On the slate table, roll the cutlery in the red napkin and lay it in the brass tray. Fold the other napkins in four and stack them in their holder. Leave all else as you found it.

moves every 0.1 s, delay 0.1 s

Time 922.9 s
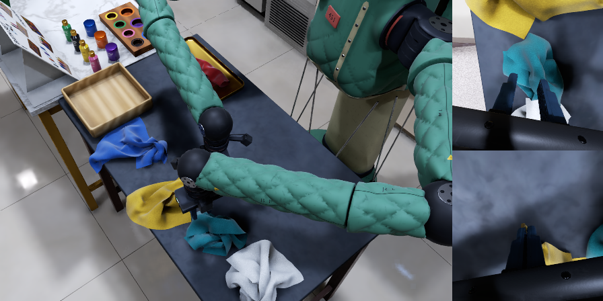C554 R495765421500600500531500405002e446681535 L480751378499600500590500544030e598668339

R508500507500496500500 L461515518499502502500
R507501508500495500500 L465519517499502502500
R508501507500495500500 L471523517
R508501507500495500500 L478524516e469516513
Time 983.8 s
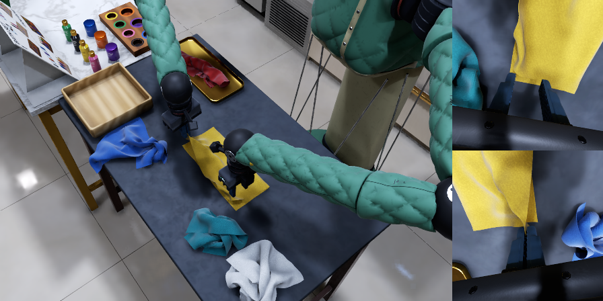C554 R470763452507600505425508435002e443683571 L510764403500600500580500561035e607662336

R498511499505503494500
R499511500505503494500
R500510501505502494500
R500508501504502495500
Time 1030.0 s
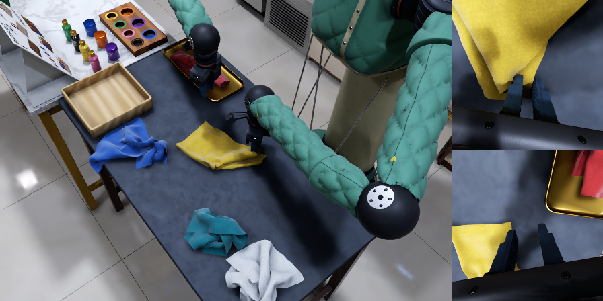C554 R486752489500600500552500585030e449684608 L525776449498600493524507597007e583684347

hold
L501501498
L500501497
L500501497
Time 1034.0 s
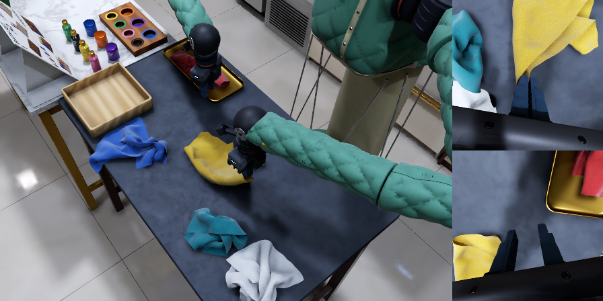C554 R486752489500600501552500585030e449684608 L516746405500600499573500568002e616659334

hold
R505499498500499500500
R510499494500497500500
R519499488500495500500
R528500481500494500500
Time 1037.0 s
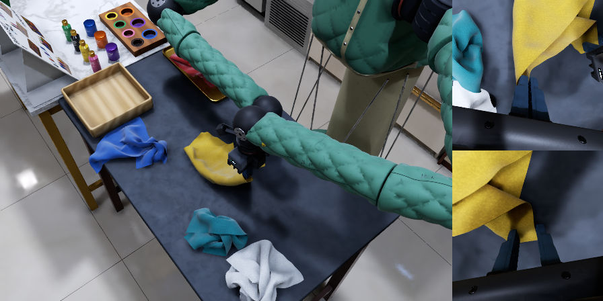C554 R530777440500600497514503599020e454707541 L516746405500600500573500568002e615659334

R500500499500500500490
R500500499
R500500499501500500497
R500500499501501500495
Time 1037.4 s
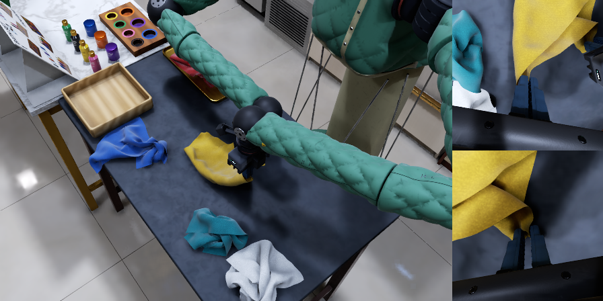C554 R529776439500600497514503599002e454707540 L516746405500600499573500568002e615659334

R500500499
R500500499500500500500
R500500499
R500500499
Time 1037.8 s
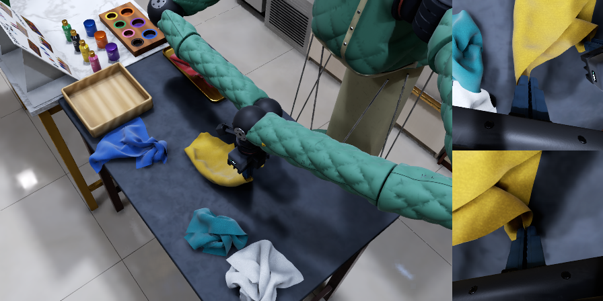C554 R529776438500600497514503599002e455707539 L516746405500600500573500568002e615659334

R500500499
R500500499
hold
hold
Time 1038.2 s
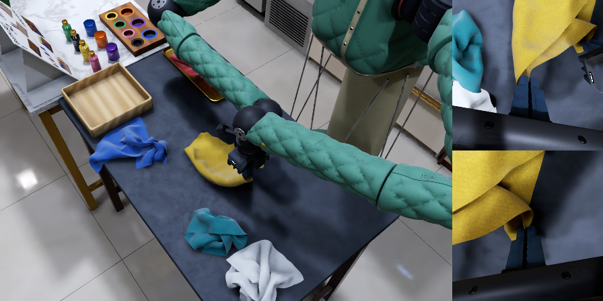C554 R529776437500600497514503599002e455707539 L516746405500600500573500568002e615659334

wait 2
R499497504500499500500 L500497501500501500500
R497493507500497500500 L500495501
R493485512501494500500e493486507 L500491501
R490478516502491500500e490479510 L500488501500501500500
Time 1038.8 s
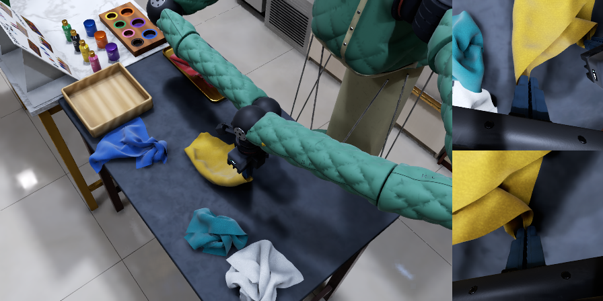C554 R528774440500600498510502600002e453705541 L516744404500600500574500568002e615658334

R487471520502488500500e488475514 L499485501
R486469521502484500500e487474518 L499484500500501500500
R484468520501482500500e488473519 L498483500500501500500
R484470517501481500500e490474517 L498483500500502500500
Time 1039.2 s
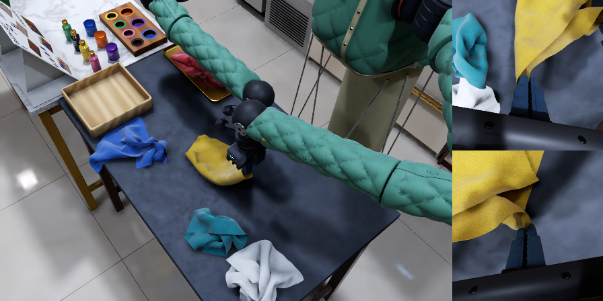C554 R522762447500600500488500599002e448693548 L515738404500600500575500567002e616655334

R484473514501481500500e491476516 L498484500
R485475511500480500500e493477514 L498485500500501500500
R485477510500480500500 L498486500
R485478509500481500500 L498487500500501500500
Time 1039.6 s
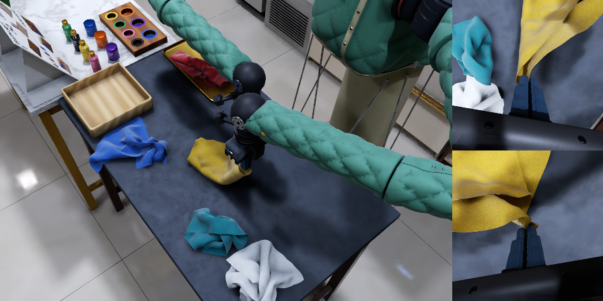C554 R515752452500600500460500592002e444683555 L514732403500600500576500565002e617653334

R485478508500481500500 L499487501
R485478507500481500500 L498486500500501500500
R484478506500481500500 L498486500
R485479506501481500500 L498487500500501500500
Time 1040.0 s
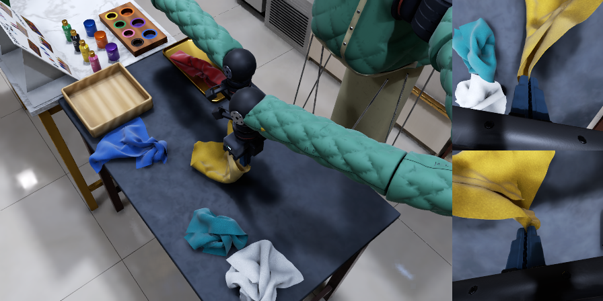C554 R508743455500600500436500577002e443675561 L513727403500600500576500565002e617651334

R484478505501481500500 L498487500
R484478504500481500500 L498486500500501500500e494493502
R484478504500481500500e498484510 L498486501
R484478504500481500500e498485511 L498485501499501500500
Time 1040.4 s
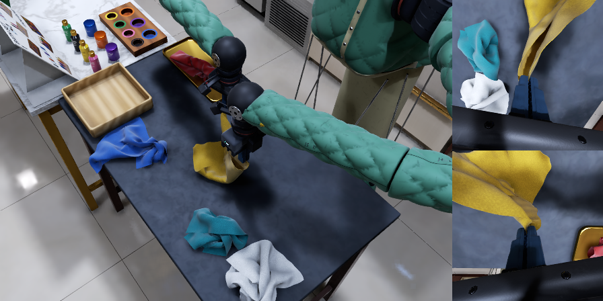C554 R501734456500600501417499556002e442668566 L512722402500600500577500564002e617648334

R483477503500481500500e499483508 L498485500
R484479502500481500500 L498486500500501500500
R483479501500481500500 L497487500
R482479500500480500500 L497486500500501500500
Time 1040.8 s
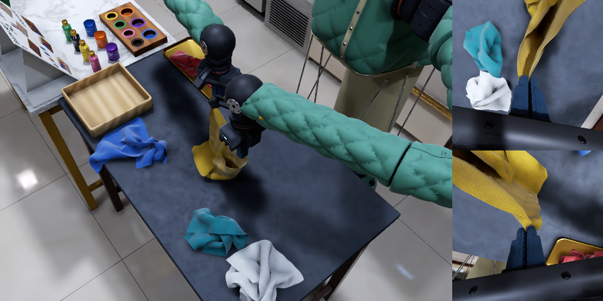C554 R494725457500600500405499531002e441661570 L511717402500600500578500563002e617646335

R482480500500481500500 L497487500
R482479499500481500500 L497486500500501500500
R481479499500480500500 L497486500
R482481498500481500500 L498487500500501500500
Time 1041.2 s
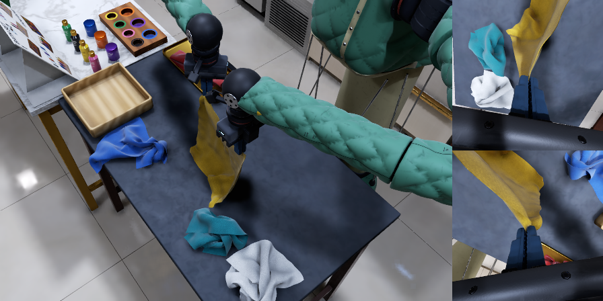C554 R485716456500600501400500499002e441656573 L509711401500600500579500562002e616644335

R481481497499481500500 L497487500
R482482497499481500500 L497488499499501500500
R481482497500480500500 L496488499
R482483496500480500500e500493498 L496489500
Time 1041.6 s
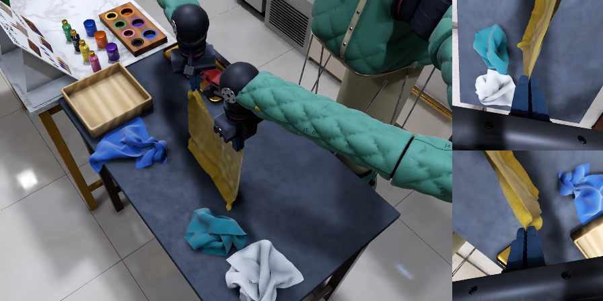C554 R478710454500600500403500475002e441653575 L508707400500600500579500561002e615642335

R481483494500480500500 L495489500
R481484494500481501500 L495489500500501500500
R482486494500483501500 L496490500
R485488495500486500500 L496492500
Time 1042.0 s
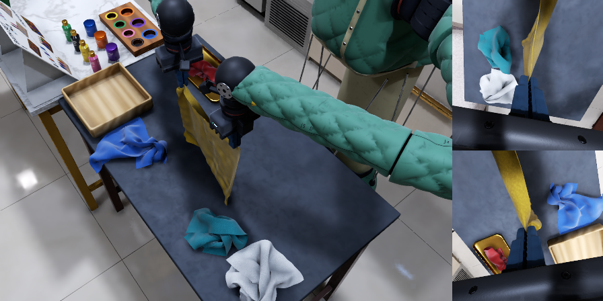C554 R470704451499600500414500449002e441650574 L506703400500600500580500560002e614641335

R490491497500489500500 L497494500
R494494499500493500500 L498495500
R498497500 L500497501
hold
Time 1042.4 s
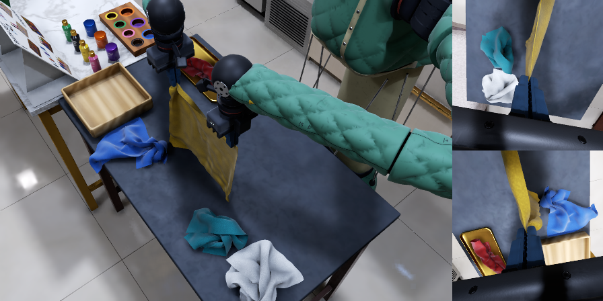C554 R467702449500600500420500440002e441649573 L505702399500600500580500561002e614640336

hold
hold
hold
R500499502
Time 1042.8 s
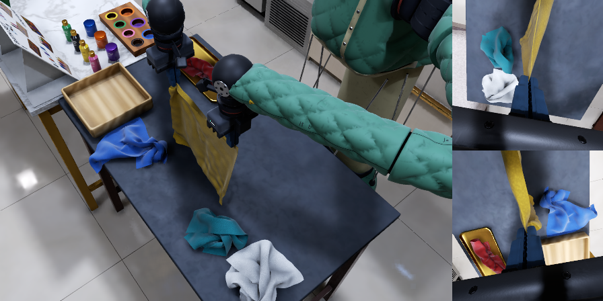C554 R467702449500600500420500440002e441649573 L505702399500600500580500561002e614640336

R500499503 L500498503
hold
R500498502
hold
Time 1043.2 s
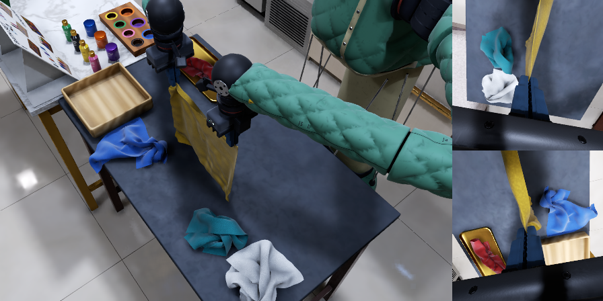C554 R467702450500600500420500440002e441649573 L505702400500600500580500561002e613640336

hold
hold
hold
hold
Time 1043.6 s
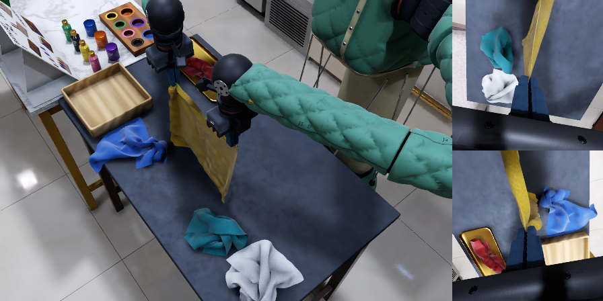C554 R467702450500600500420500440002e441649573 L505702400500600500580500561002e613640336

hold
hold
hold
hold
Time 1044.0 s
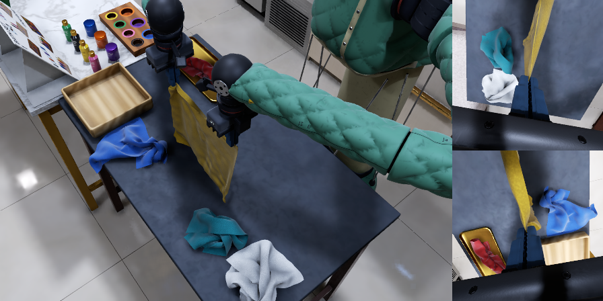C554 R466702450500600500420500440002e441649573 L505702400500600500580500561002e613640336

hold
hold
hold
hold
hold
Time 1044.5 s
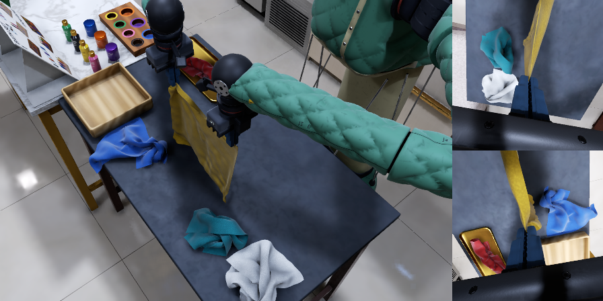C554 R467702450500600500420500440002e441649573 L505702400500600500580500561002e613640336

hold
hold
hold
R503501504 L503499503
R506503507 L507500506
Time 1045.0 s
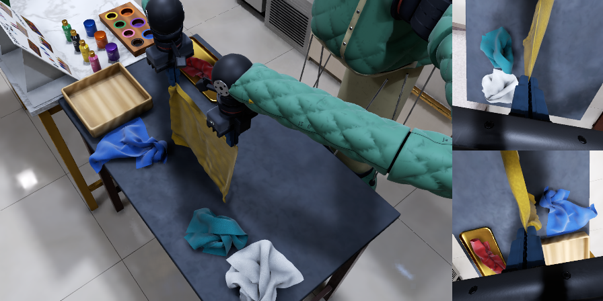C554 R467702450500600500420500440002e441649574 L505702400500600500580500561002e614640336

R512507511 L513502510e502501499
R517510515500500499500 L518503514501500500500e502502500
R522513519 L522506518501500499500e503504499
R524516521501500499500 L525509520501500498500
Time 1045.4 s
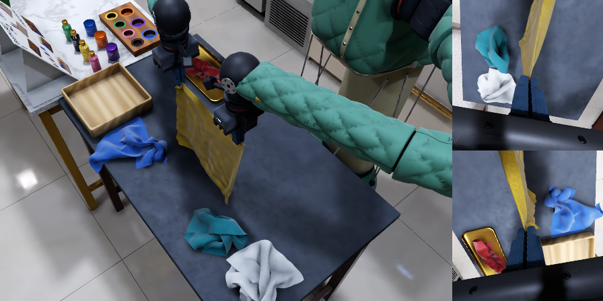C554 R472706454500600500420501440002e441652578 L511703404500600500579500561002e617640335

R524517521501500498500 L525511520501500498500
R525518521501499498500e500511508 L526513521502500498500
R525517521502500498500e500510506 L526515521502501498500
R525517521502500498500e500511506 L526516521501501497500
